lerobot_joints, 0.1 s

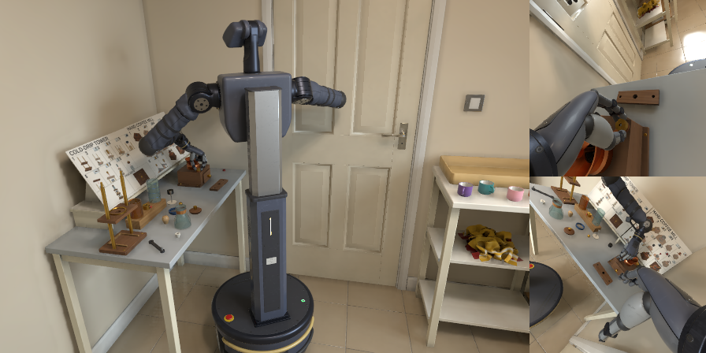R joints 61 60 -71 133 82 -58 -11, 359 -111 1048, 0 0 -100, 18 98 0, 96, tips 15 -12 123, 21 106 124, 4 106 125, -13 107 122, -28 104 102. L joints 23 46 -38 93 84 -71 -66, 442 220 866, -3 1 -100, -5 100 1, 16, tips 11 -28 124, 27 -57 126, 10 -61 125, -10 -42 62, -22 -41 56. Torso joints 805. Base. Camera -1477 403 1541, 89 -26 -36, -29 -96 -3
{"right_j1.pos": 60.7, "right_j2.pos": 59.7, "right_j3.pos": -71.0, "right_j4.pos": 132.9, "right_j5.pos": 81.7, "right_j6.pos": -58.4, "right_j7.pos": -11.3, "right_grip.pos": 100, "right_thumb_x.pos": 14.9, "right_thumb_y.pos": -12.0, "right_thumb_z.pos": 123.1, "right_index_x.pos": 21.1, "right_index_y.pos": 105.7, "right_index_z.pos": 124.2, "right_middle_x.pos": 4.0, "right_middle_y.pos": 106.3, "right_middle_z.pos": 125.3, "right_ring_x.pos": -12.5, "right_ring_y.pos": 106.7, "right_ring_z.pos": 121.6, "right_little_x.pos": -28.1, "right_little_y.pos": 104.4, "right_little_z.pos": 102.2, "left_j1.pos": 23.4, "left_j2.pos": 45.9, "left_j3.pos": -38.0, "left_j4.pos": 92.9, "left_j5.pos": 83.8, "left_j6.pos": -71.0, "left_j7.pos": -65.8, "left_grip.pos": 16, "left_thumb_x.pos": 11.3, "left_thumb_y.pos": -28.3, "left_thumb_z.pos": 124.3, "left_index_x.pos": 27.3, "left_index_y.pos": -57.3, "left_index_z.pos": 125.8, "left_middle_x.pos": 10.3, "left_middle_y.pos": -60.6, "left_middle_z.pos": 125.1, "left_ring_x.pos": -9.7, "left_ring_y.pos": -42.1, "left_ring_z.pos": 62.2, "left_little_x.pos": -21.6, "left_little_y.pos": -40.7, "left_little_z.pos": 55.7, "t1.pos": 805.4, "forward.pos": 0.0, "left.pos": 0.0, "turn_left.pos": 0.0}

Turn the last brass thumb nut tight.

{"right_j1.pos": 60.7, "right_j2.pos": 59.5, "right_j3.pos": -71.0, "right_j4.pos": 132.7, "right_j5.pos": 81.7, "right_j6.pos": -58.4, "right_j7.pos": -11.4, "right_grip.pos": 100, "right_thumb_x.pos": 14.9, "right_thumb_y.pos": -12.0, "right_thumb_z.pos": 123.1, "right_index_x.pos": 21.1, "right_index_y.pos": 105.6, "right_index_z.pos": 124.3, "right_middle_x.pos": 3.9, "right_middle_y.pos": 106.3, "right_middle_z.pos": 125.3, "right_ring_x.pos": -12.6, "right_ring_y.pos": 106.7, "right_ring_z.pos": 121.6, "right_little_x.pos": -28.2, "right_little_y.pos": 104.3, "right_little_z.pos": 102.2, "left_j1.pos": 23.5, "left_j2.pos": 45.7, "left_j3.pos": -38.2, "left_j4.pos": 92.3, "left_j5.pos": 83.8, "left_j6.pos": -71.2, "left_j7.pos": -66.0, "left_grip.pos": 0, "left_thumb_x.pos": 9.3, "left_thumb_y.pos": -27.3, "left_thumb_z.pos": 124.3, "left_index_x.pos": 29.3, "left_index_y.pos": -56.3, "left_index_z.pos": 125.8, "left_middle_x.pos": 11.3, "left_middle_y.pos": -62.6, "left_middle_z.pos": 125.1, "left_ring_x.pos": -9.8, "left_ring_y.pos": -42.1, "left_ring_z.pos": 62.2, "left_little_x.pos": -21.5, "left_little_y.pos": -40.7, "left_little_z.pos": 55.8, "t1.pos": 805.2, "forward.pos": 0.0, "left.pos": 0.0, "turn_left.pos": 0.0}
